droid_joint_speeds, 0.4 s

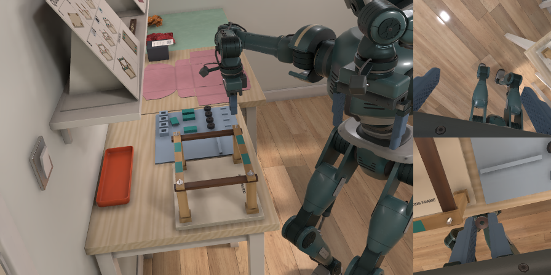R joints 85 82 -68 133 102 -104 87, 303 -316 185, 0 0 -100, -57 -82 0, 17. L joints 145 33 -120 80 -48 102 -141, 450 214 398, 0 0 -100, 0 -100 0, 110. Torso joints 342. Base. Camera 1086 547 840, -51 -66 -55, -76 65 -8

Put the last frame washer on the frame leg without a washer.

[0.02, -0.48, -0.01, -0.16, -0.05, -0.06, 0.31, 0.87, 0.00, 0.00, 0.00, 0.00, 0.00, 0.00, 0.00, 0.00, 0.000, 0.000, 0.000, 0.000]
